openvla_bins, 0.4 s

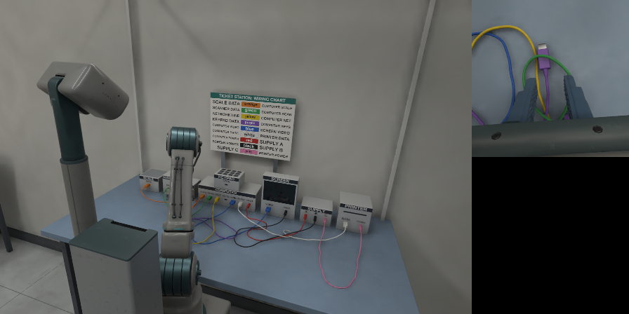R -237 256 1194, -2 98 -19, -100 -2 -1, 31. Base. Camera 701, 3 -94 -33

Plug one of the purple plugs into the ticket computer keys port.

133 158 114 145 119 127 72 128 128 128
